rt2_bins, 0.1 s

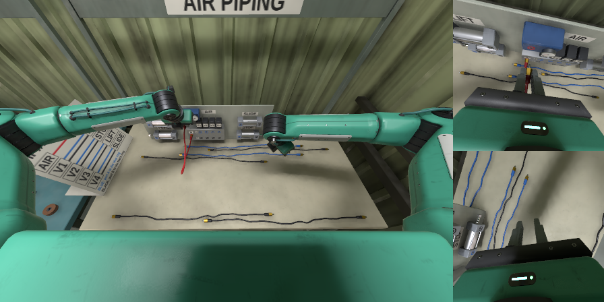R 529 -242 166, 24 -43 -87, -87 -49 1, 24. L 634 189 213, 50 -1 -87, -1 -100 0, 12. Base. Head 0 53. Camera 130 0 689, 60 0 -80, 0 -100 0

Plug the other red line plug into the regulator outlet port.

0 128 128 128 128 128 128 198 133 128 128 128 128 128 255 128 128 128 128 128
